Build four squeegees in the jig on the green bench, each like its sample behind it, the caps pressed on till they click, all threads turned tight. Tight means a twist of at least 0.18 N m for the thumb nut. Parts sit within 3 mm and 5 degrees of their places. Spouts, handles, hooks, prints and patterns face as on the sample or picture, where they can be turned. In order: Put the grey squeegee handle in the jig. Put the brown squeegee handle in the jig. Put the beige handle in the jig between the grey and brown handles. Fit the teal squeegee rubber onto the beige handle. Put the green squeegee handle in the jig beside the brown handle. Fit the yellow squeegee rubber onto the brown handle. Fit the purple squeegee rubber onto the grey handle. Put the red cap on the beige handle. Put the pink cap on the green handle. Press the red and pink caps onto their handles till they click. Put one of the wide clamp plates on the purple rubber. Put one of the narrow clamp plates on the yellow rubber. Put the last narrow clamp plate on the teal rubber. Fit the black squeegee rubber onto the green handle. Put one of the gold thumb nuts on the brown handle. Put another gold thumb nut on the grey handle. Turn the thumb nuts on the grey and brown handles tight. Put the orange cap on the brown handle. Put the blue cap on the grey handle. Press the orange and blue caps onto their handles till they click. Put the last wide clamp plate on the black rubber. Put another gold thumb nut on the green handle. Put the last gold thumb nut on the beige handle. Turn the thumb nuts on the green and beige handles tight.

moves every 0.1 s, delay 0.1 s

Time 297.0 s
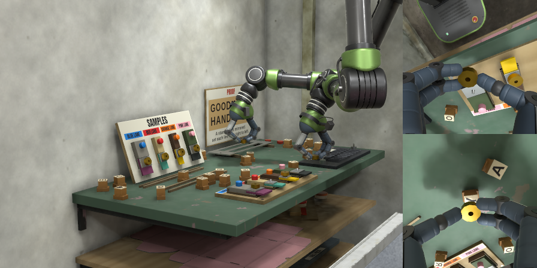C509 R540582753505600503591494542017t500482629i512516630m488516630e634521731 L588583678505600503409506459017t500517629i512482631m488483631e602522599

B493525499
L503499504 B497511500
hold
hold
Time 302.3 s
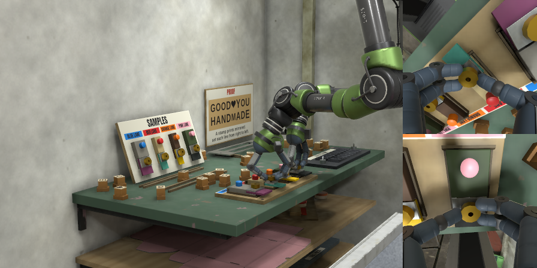C509 R579594696504600505559493580016t500482629i512516630m488516630e673527708 L554594660506600500400506495016t500517629i512483630m488484630e616522591

R500499499499547502500t500504499i500497499m500497499 L500498500501547501500t500496498i500504498m500503498
R501497499499529502500t500499500i500499500m500499500 L500496499501529502500t500501500i500499500m500499500
R501496499500502501500t500498500i500501500m500502500 L500496499501502501500t500502500i500498500m500498500
R501496499500476501500t500497500i500503500m500503500 L500496499501476501500t500503500i500497500m500497500
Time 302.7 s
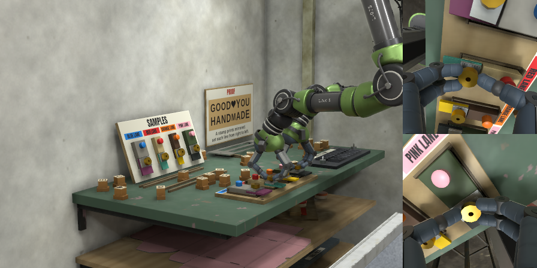C509 R579594696505600502593494536017t500482629i512516630m488516630e678526710 L554594660505600496413506549018t500517629i512482631m488484630e623519590

R501497499500455500500 L500497499501455500500t500503500i500497500m500497500
R500498499500443500500 L500498499500443500500i500498500
R500499499500436500500 L499499499500436501500
R500499499499434500500 L499499500500434501500
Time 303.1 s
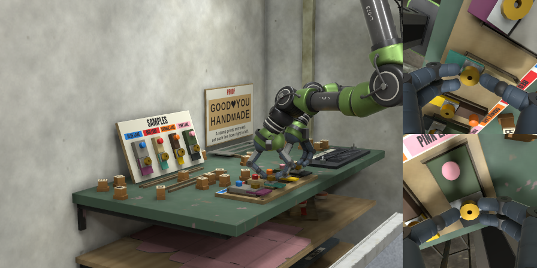C509 R580593696504600504574494567023t500479629i512519630m488519630e676526709 L554593659506600499401506515025t500521630i512479631m488480631e619520590

R500499500499433500500 L499499501500433502500
R500499500499433500500i500501500 L500499501499433501500m500499500
R500499500499433500500i500502500m500501500 L501499500499433501500t500501500
R501500499499433500500t500499500 L501499499499432500500
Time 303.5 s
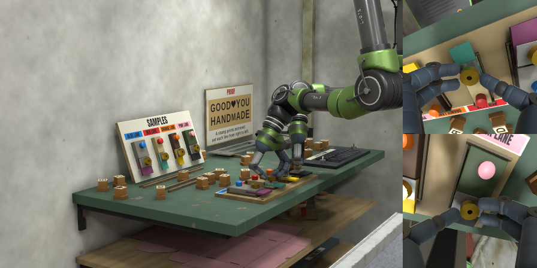C509 R580593696500600506509494599023t500479629i512519630m488519630e667527708 L554593659504600504417505444025t500521629i512479631m488480631e612523596

R501500499499440499500i500495500m500496500 L501499499499440500500t500495500i500505500m500505500
R501500499500460499500i500495500 L501500499499460500500t500495500
R501500499 Lt500495500i500505500m500505500
R502500499500493500500t500501500i500501500m500501500 L501501500500493500500t500499499i500501499m500500499
